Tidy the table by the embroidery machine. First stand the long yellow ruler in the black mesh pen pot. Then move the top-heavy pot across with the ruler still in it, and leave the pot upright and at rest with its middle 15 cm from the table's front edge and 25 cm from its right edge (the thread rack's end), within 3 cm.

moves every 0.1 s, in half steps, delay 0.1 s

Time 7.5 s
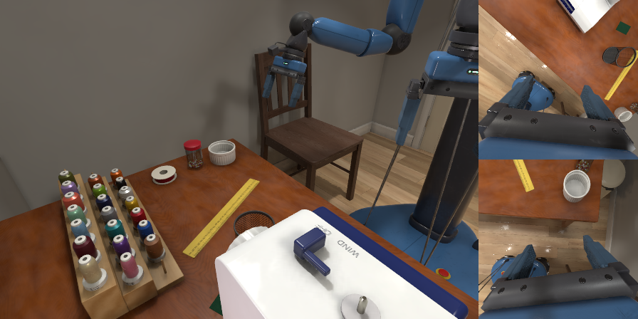C531 R527582468469593479426490567094e623543494 L573556342493600497408494538094e643525380

hold
R497496492 L496494499498500502500
R491490479498498500495 L489488494497500507500
R477480457496496501500 L478474487494500511500
R463470433494496501492 L462456480491500518500
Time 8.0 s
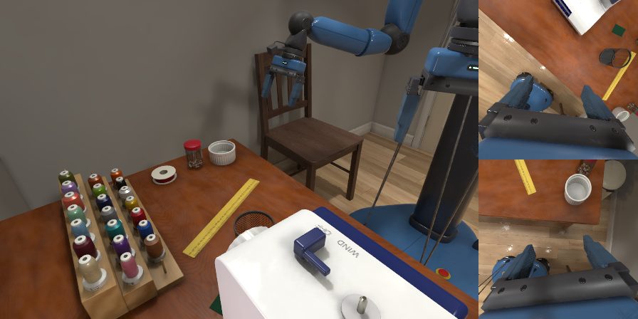C531 R526580465469592478426491566094e621543493 L571554342489599495408492538094e643525380

R456464418492494501500 L453446475488500524500
R453460412492494503488 L453446475488500524500
R451458409492494503500 L462456480489500520500
R453458408492492501496 L473470486494500513500
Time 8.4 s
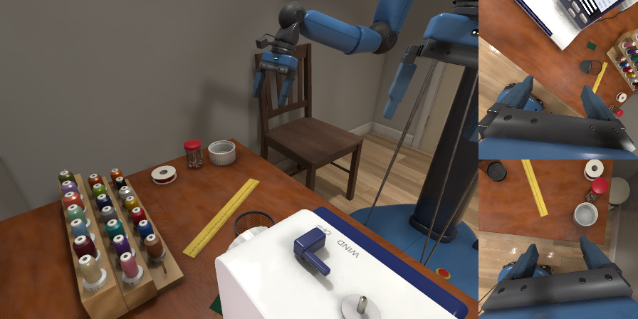C531 R516572447468591472423493564082e609541488 L561542336473595486410480539094e640523378

R453458410492492501500 L487484494497500507500
R451458411492494503496
R451458409490494504500
R453458408490494502496 L500500500
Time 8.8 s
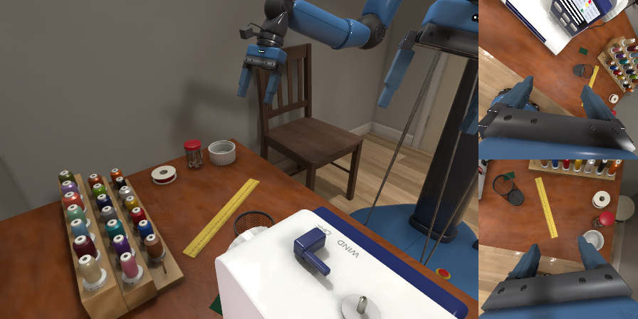C531 R505563426469589465420495560074e595534479 L559540335469594484411477540094e639522378

R453458410492494501500
R453456410492492503497
R453456408490492504500
R451458411490494504496
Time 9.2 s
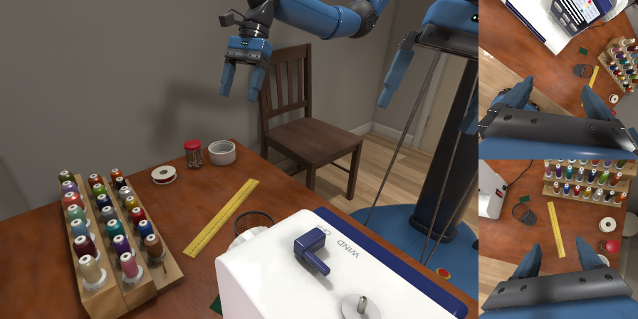C531 R496555408470586459417498556067e582524469 L559540335469594484411477540094e639522378

R453458412492494503500
R456460416492494503500
R463468433494496503500
R475478457496496501500
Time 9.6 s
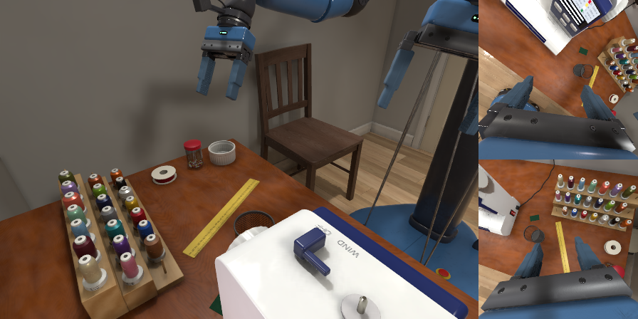C531 R486546388471583453415500552063e570509458 L559540335469594484411477540094e639522378

R488488478496498501500
hold
hold
R498498502
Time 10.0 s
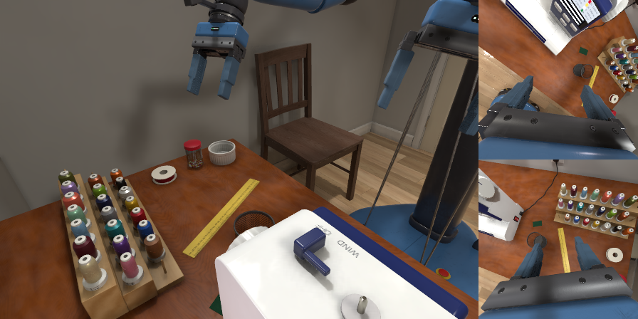C531 R482543382471582450414500551063e566501454 L559540335469594484411477540094e639522378

hold
hold
R502502500 L500502500
R502510502e502512500 L502508500e502510500
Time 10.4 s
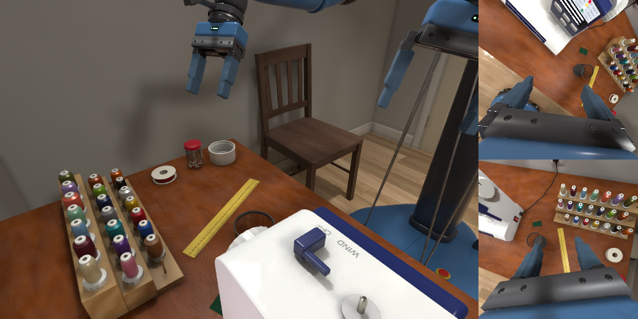C531 R482543382471582450414500551063e566501454 L559540335469594484411477540094e639522378

R500518502e500522500 L502518500e502522500
R500528500e500530500 L500528500e500530500
R500534500e500536500 L498534500e500536500
R500544500e500540500 L500542500e502542502
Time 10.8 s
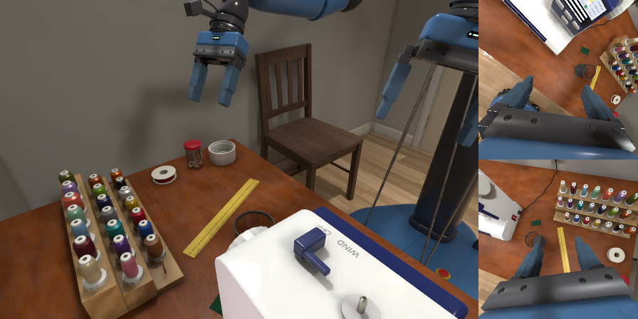C531 R482548382471582450414500551063e566505454 L559545335469594484411477540094e639526378

R500550500e500542500 L500550500e505546503
R500546500e500542500 L500548500e504544501
R500544500e500542500 L502544502e502544502
R500540500e500542500 L502540502e502544502
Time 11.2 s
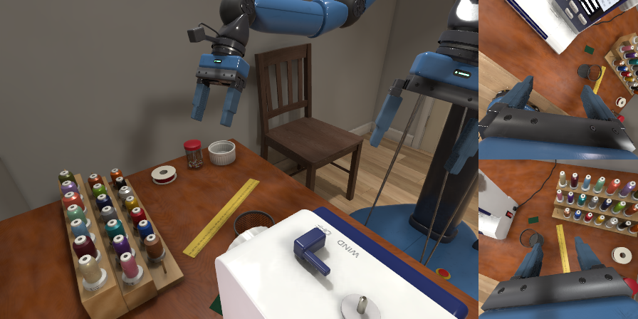C531 R482559382471582450414500551063e567515454 L559555335469594484411477540094e640535378

R502540500e500542500 L500540500e502544500
R500540500e502542500 L500540500e500542500
R500542500e500542500 L500542500e502542500
R500538502e500542500 L500540500e500542500
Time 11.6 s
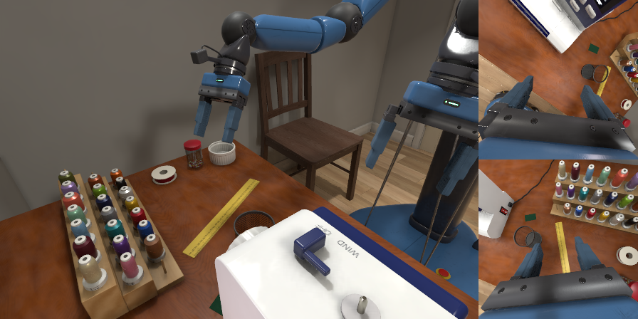C531 R482568382471582450414500551063e567524454 L559564335469594484411477540094e640545378

R500540502e500542500 L500540500e502542500
R500542500e500542500 L502542500e502542502
R502540500e500542500 L502540500e502542500
R502538500e500542500 L500540500e500542500
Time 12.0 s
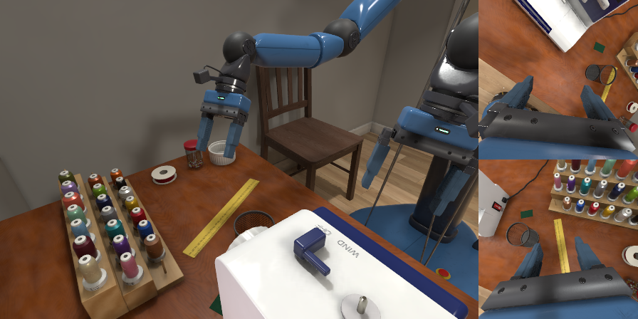C531 R482578382471582450414500551063e566533454 L559574335469594484411477540094e640554378

R500540500e500542500 L500540500e500542500
R500542500e500542500 L500540502e500544500
R500540500e500542500 L500540500e500542500
R500542500e500542500 L500542500e502542500
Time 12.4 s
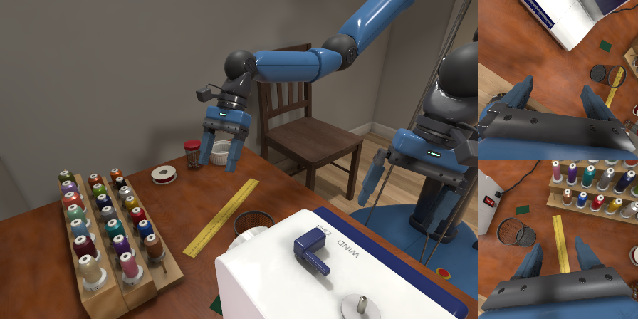C531 R482587382471582450414500551063e567543454 L559583335469594484411477540094e640563378

R500540500e500542500 L500542500e502542502
R500540500e500542500 L500540502e502542502
R500540502e500542500 L500538500e500542500
R500542502e500542500 L500540500e502542500
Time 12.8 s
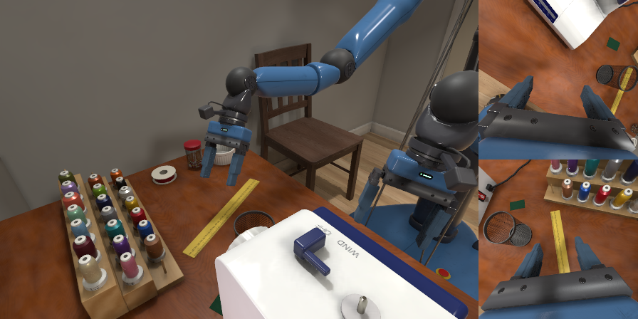C531 R482595382471582450414500551063e566552454 L559592335469594484411477540094e640573378

R502540500e500542500 L502540500e502542500
R502532500e500540500 L502534500e500540500
R500522500e500536500 L500524500e498534498
R500512500e500522500 L500512500e498520498
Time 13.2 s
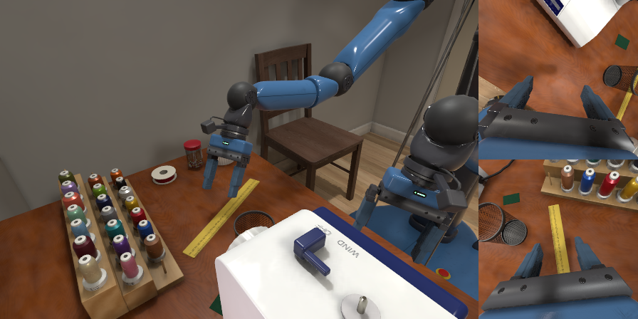C531 R482605382471582450414500551063e567561454 L559601335469594484411477540094e640582378

R500504500
hold
hold
hold
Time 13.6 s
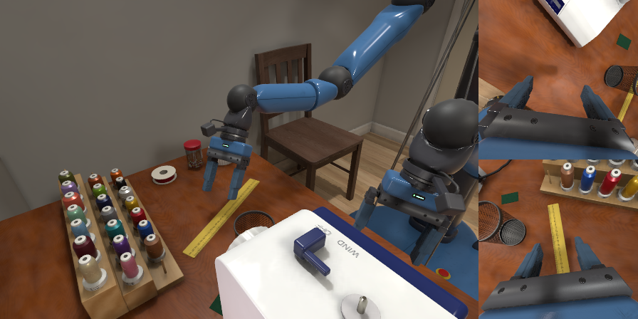C531 R482605382471582450414500551063e566564454 L559602335469594484411477540094e639584378

L500502500
R500510500
R502522498
R501536494
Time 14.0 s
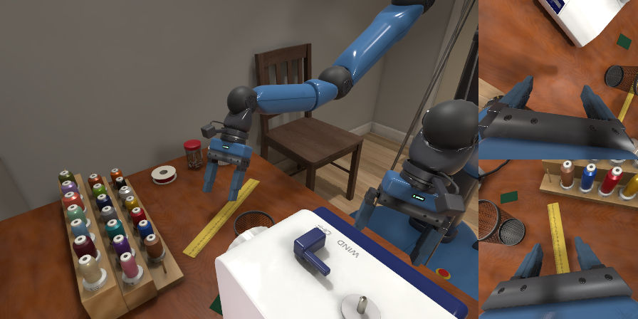C531 R482607382471582450414500551063e566564454 L559602335469594484411477540094e639584378

R498546490
R499546492
R499538496
R500526498
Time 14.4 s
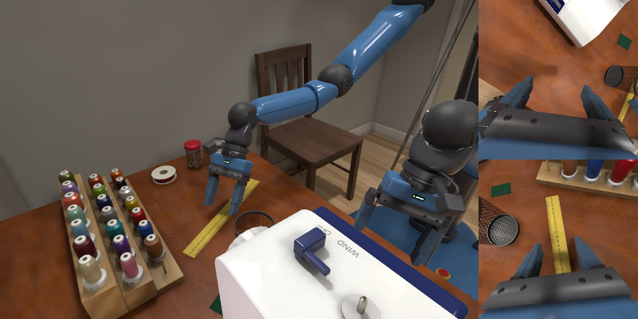C531 R482616380471582450414501551063e566562453 L559602335469594484411477540094e639584378

R500518500
R502510502
hold
hold
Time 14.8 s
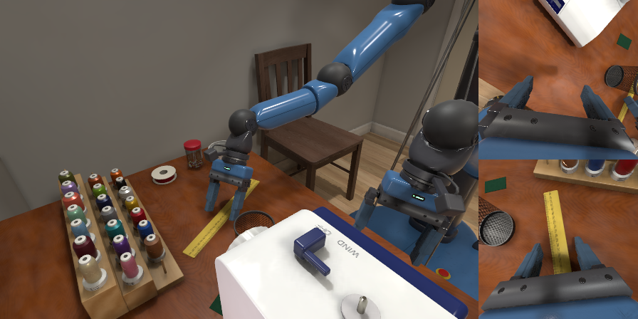C531 R482620380471582450414500551063e565561452 L559602335469594484411477540094e639584378

R500500500
hold
hold
R500502500
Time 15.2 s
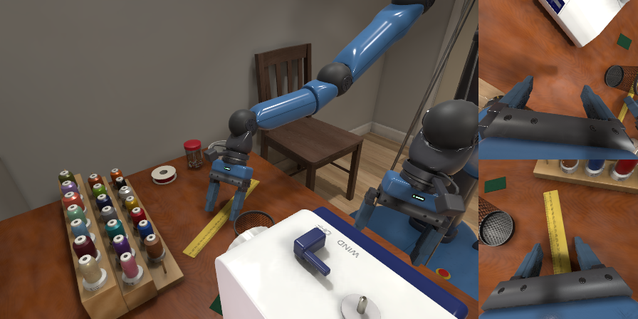C531 R482620380471582450414500551063e565561452 L559602335469594484411477540094e639584378

R500504500
hold
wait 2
R502500500500500500460
R500500500500500500460
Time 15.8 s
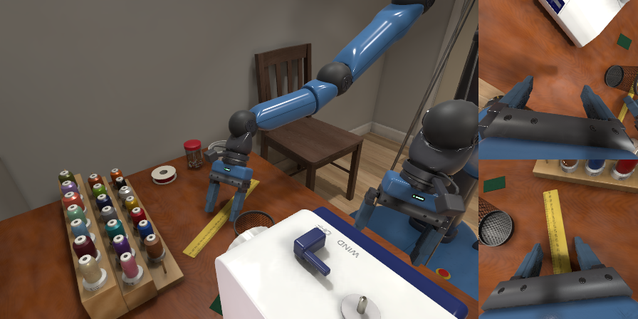C531 R482621380471582450414500551063e565561452 L559602335469594484411477540094e639584378

R500500500500500500460
R500500502500500500460
R502500502500500500461
hold
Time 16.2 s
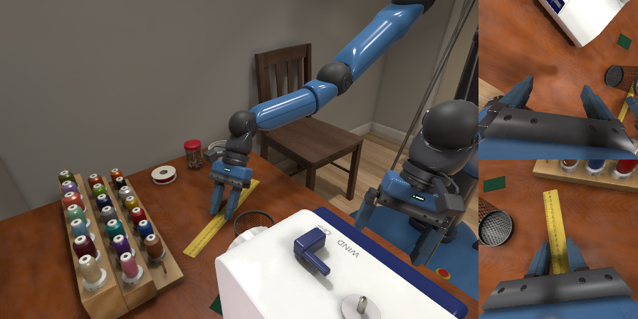C531 R482621380471582450414500551033e565561452 L559602335469594484411477540094e639584378

R500494500
R500484500
R500464498
R501442496498500502500
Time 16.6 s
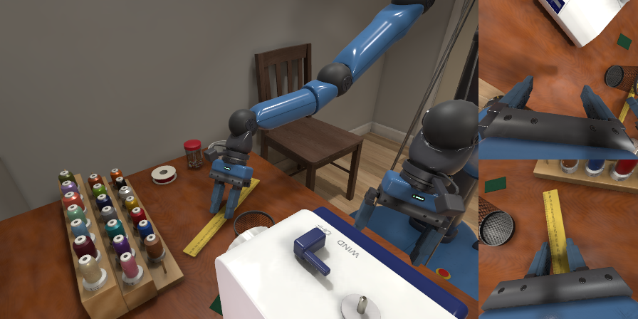C531 R482620380471582450414500551033e566561452 L559602335469594484411477540094e639584378

R504420485491500506500
R507408470481498509500
R510402460476498514500
R511400454472498517500
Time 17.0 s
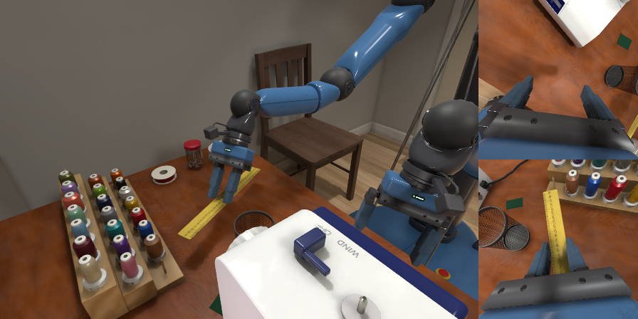C531 R483604377468577445414500551033e568565453 L559602335469594484411477540094e639584378

R512402449468498517500
R514400447466498518500
R515404445464496518500
R515404441461496521500
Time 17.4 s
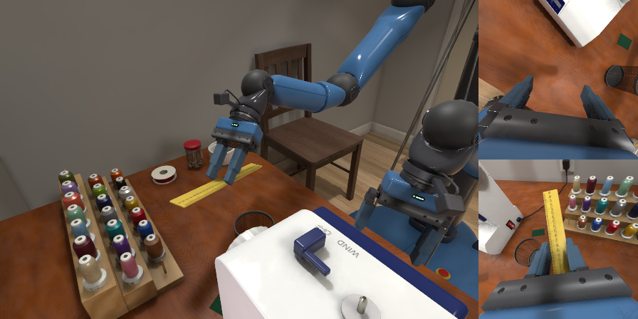C531 R485584367461560431413501550033e572569453 L559602335469594484411477540094e639584378

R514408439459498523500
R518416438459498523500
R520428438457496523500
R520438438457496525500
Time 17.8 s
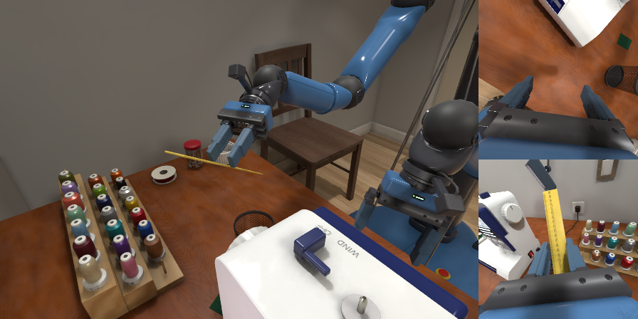C531 R489561352455527415412501547033e575570450 L559602335469594484411477540094e639584378

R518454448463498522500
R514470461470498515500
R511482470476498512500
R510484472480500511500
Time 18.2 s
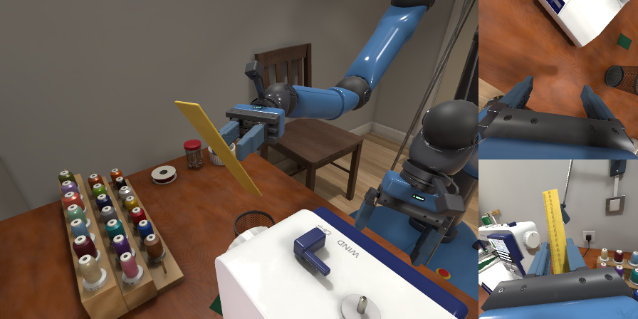C531 R493551341455495411410501545033e577569446 L559602335469594484411477540094e639584378

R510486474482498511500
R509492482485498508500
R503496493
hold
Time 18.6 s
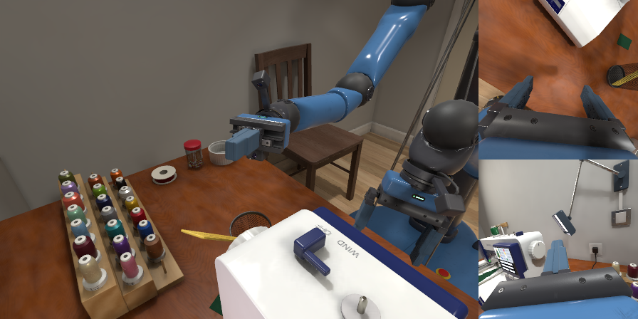C531 R495549335457480412410500544000e577566443 L559602335469594484411477540094e639584378

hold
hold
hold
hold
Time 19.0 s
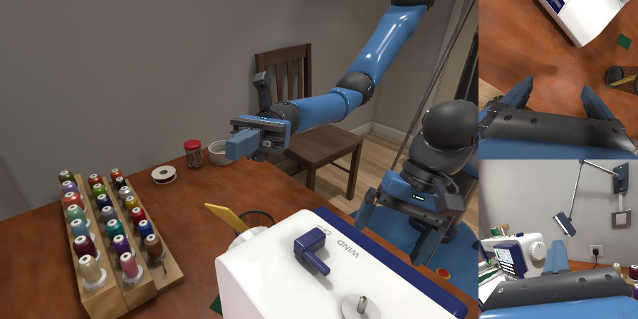C531 R495548335457479412410500544000e577566443 L559602335469594484411477540094e639584378

hold
R503508506506500497510
R505518515513500494509
R505528521517502491500
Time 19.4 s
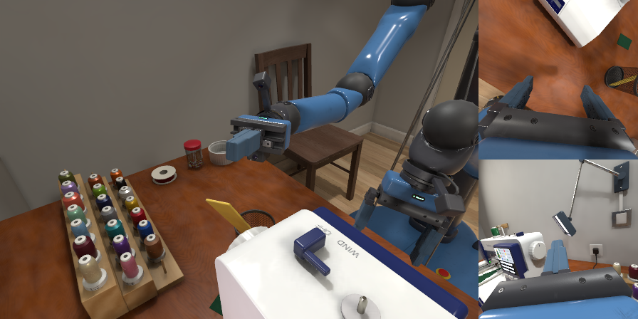C531 R495549336457481412410500544000e578567443 L559602335469594484411477540094e639584378

R504534524520504489500
R504536522522504486500
R502544524526504484507
R501566530537504480500
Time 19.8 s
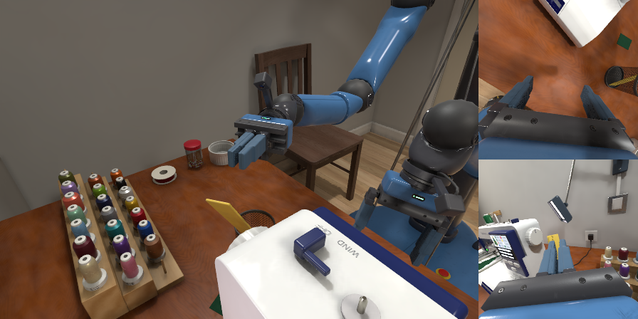C531 R496556340454498411411501546008e580572447 L559602335469594484411477540094e639584378

R498586537546506474515
R494594539550506472500
R496592535550506472506
R497586533546506474500
